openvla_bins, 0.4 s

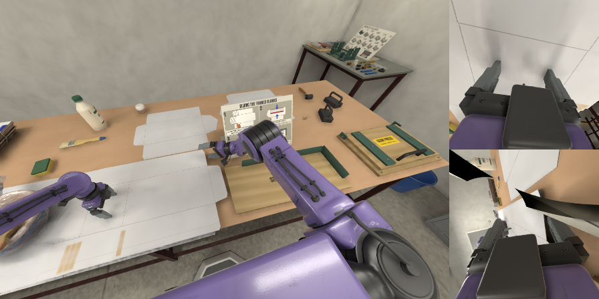R -103 11 823, -90 11 43, 42 49 76, 94. L -517 250 675, 0 64 76, 25 74 -62, 93. Base. Head -17 50. Camera 1541, 0 -64 -76

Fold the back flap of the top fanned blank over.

107 134 127 128 128 128 255 128 128 128 128 128 128 254 128 128 128 128 128
